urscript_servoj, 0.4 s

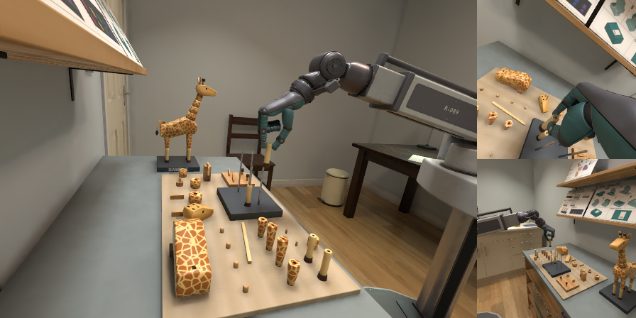R joints -11 102 61 2 -62 4, 681 155 226, 3 8 -100, 99 15 4, 0, tips 15 36 121, 16 63 122, 7 33 76, -8 29 69, -17 31 61. Torso joints 609. Camera 732 745 354, 4 -96 -28, -99 -7 10
servoj([-0.2006, 1.7768, 0.061, 0.0362, -1.0867, 0.0646])
rq_move(255)
set_thumb([0.015, 0.036, 0.121])
set_index([0.016, 0.063, 0.122])
set_middle([0.007, 0.033, 0.076])
set_ring([-0.008, 0.029, 0.069])
set_little([-0.017, 0.031, 0.061])
set_torso([0.609])

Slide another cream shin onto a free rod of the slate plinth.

servoj([-0.1576, 1.7969, 0.088, -0.1549, -1.1003, 0.3475])
set_thumb([0.015, 0.040, 0.120])
set_index([0.017, 0.059, 0.121])
set_ring([-0.008, 0.030, 0.068])
set_little([-0.017, 0.031, 0.063])
